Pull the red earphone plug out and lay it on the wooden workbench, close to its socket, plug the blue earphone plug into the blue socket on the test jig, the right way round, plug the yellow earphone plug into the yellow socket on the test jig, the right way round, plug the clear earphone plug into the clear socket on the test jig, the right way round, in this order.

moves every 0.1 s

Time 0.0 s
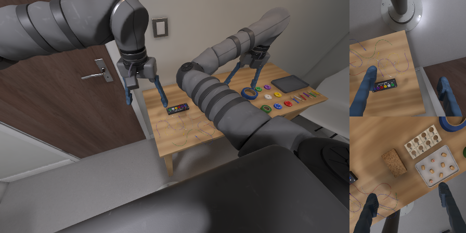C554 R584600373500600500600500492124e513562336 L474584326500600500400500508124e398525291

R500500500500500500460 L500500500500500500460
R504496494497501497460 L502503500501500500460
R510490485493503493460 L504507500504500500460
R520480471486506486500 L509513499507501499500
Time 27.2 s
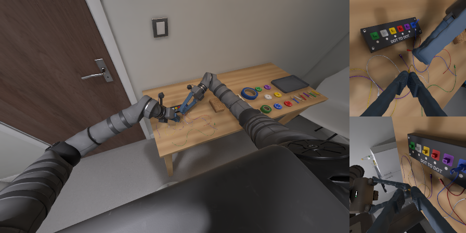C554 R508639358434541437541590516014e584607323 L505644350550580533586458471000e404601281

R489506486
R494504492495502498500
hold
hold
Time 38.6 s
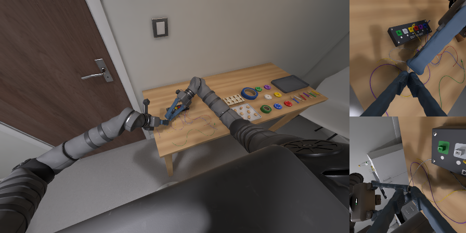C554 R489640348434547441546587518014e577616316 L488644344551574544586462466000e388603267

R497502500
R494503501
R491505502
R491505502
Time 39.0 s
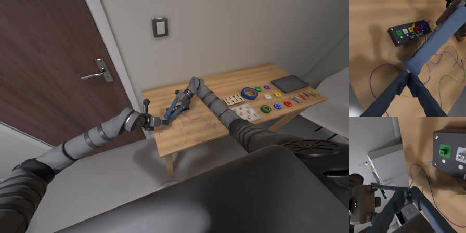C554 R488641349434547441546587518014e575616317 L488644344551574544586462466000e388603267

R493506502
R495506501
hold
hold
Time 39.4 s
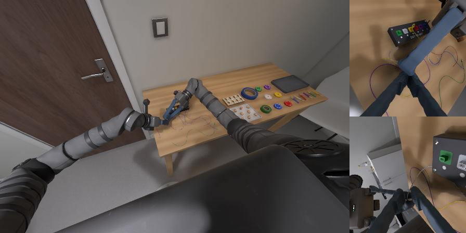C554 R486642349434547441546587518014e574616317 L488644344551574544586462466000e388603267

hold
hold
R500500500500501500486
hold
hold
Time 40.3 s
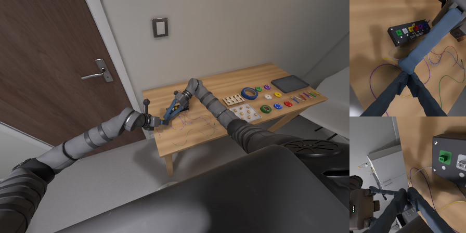C554 R486642349434547442546587518002e574617317 L488644344551574543586462466000e388603267

hold
L500500500500500500510
R500500500 L500500500500500500506
hold
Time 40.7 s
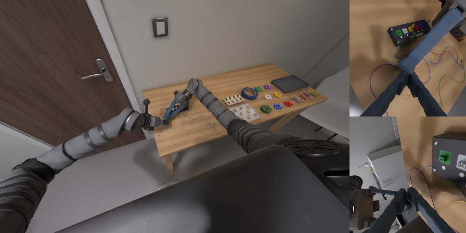C554 R486642349434547442546587518001e574617317 L488644344551574543586462465000e388603267

hold
hold
hold
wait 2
R501498505504498502500 L495496494
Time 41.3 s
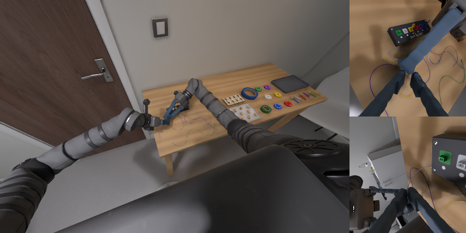C554 R486642349434547442546587518001e574617317 L488644344551574543586462466012e388603267

R502496511509496503500 L488490487
R504493518518491506500 L476482480
R506492522526487509500 L466475476
R507492524532484511500 L458471476
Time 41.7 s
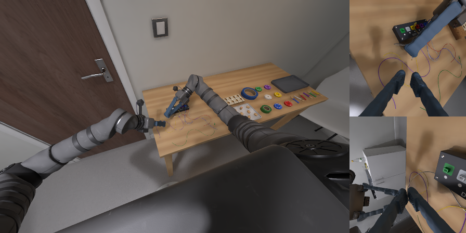C554 R487641354436553445537585538001e574613320 L481639339551574544586462466012e382601263

R508493525535482511500 L455470477
R508493526536480511500 L461474481
R509494526536479510500e508482513 L469480487
R509494527535478509500e507482513 L481488492
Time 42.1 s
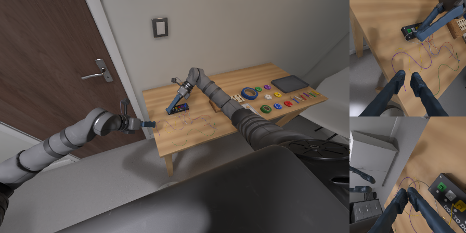C554 R490639362439565454516567572001e577607324 L470631333551574544586462466012e372594254

R510495527535477508500e507482512
R510496527535475506500e507481512
R509499526534474505500
R509505525533473504500
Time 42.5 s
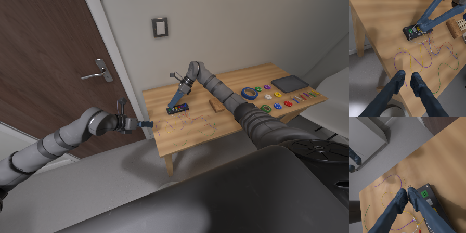C554 R492638370445575464490537593001e579602328 L468630332551574544586462466012e370593253

R508510522531474503500
R506515516525479502500
R503516509517485501500
R502513504
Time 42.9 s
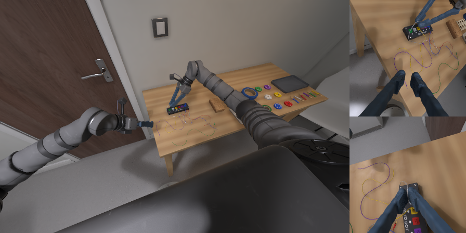C554 R494642375450582473469512594001e581599330 L468630332551574543586462466012e370593253

hold
R500503500502499500500
R500501500
hold
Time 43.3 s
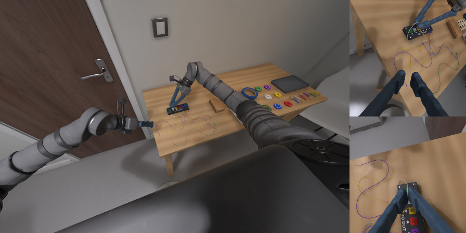C554 R494643375450583474467510594001e581599329 L468630332551574543586462466012e370593253

hold
R500501500
R500502500
R500503500
R500503500
R500503499
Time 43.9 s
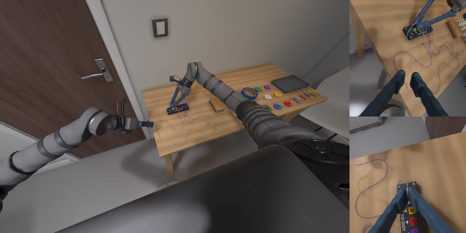C554 R494644375450583474467510594001e581600329 L468630332551574543586462466012e370593253

R500504499
R500505500
R500507500
R500509500
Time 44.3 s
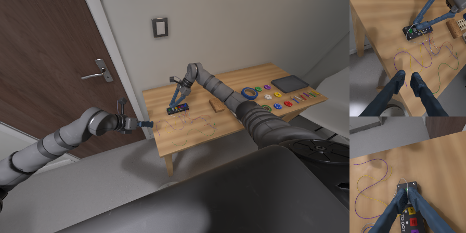C554 R494645375450583474467510594001e581600329 L468630332551574543586462466012e370593253

R500510499
R500510499
hold
R500504500
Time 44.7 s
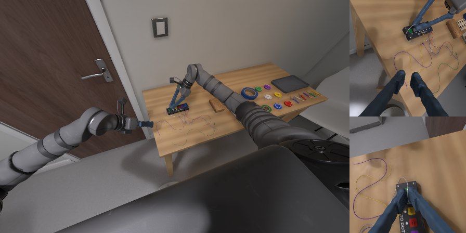C554 R494646375450583474467509594001e581600329 L468630332551574543586462466012e370593253

R500502500
R500500500
hold
hold
R500501500
R500502500
hold
hold
R500502500500500500510
R500502500500500500508
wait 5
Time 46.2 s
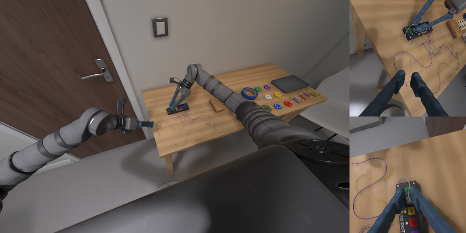C554 R494646375450583474467510594014e581600329 L468630332551574543586462466012e370593253

hold
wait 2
R503490502
R507478504
R513462507
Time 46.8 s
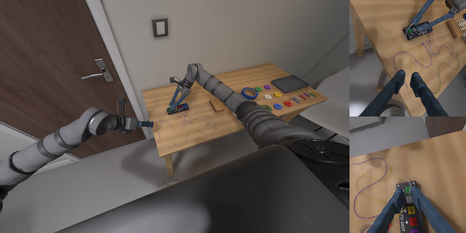C554 R495644375450583474467510594014e581599329 L468630332551574543586462466012e370593253

R518449509
R521441510
R522438511
R519447509
